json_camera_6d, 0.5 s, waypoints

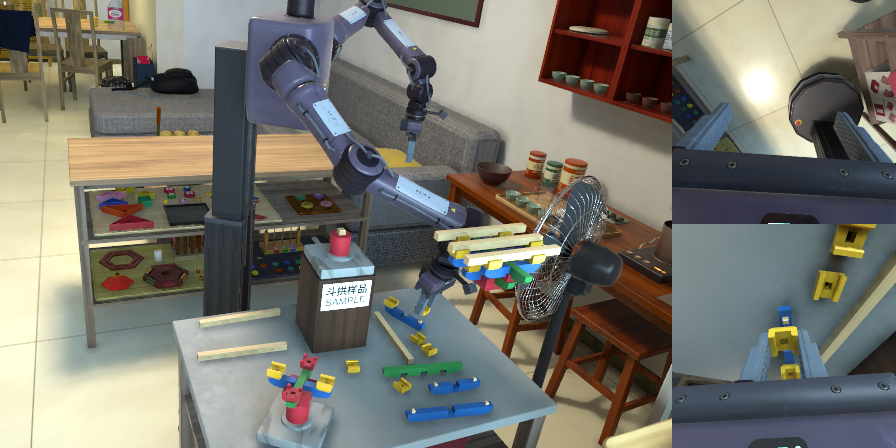R 225 215 1507, -28 79 55, -69 24 -68, 27. L 247 -236 1964, -10 91 41, -14 39 -91, 110. Base. Camera 854, 10 -91 -41
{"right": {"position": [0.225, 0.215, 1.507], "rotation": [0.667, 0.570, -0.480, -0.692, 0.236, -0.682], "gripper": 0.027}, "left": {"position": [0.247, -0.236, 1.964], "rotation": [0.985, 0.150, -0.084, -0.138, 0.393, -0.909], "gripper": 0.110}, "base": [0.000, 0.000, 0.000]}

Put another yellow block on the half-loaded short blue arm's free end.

{"right": {"position": [0.223, 0.222, 1.510], "rotation": [0.665, 0.575, -0.477, -0.691, 0.233, -0.684], "gripper": 0.000}, "left": {"position": [0.246, -0.236, 1.965], "rotation": [0.985, 0.150, -0.084, -0.137, 0.393, -0.909], "gripper": 0.110}, "base": [0.000, 0.000, 0.000]}
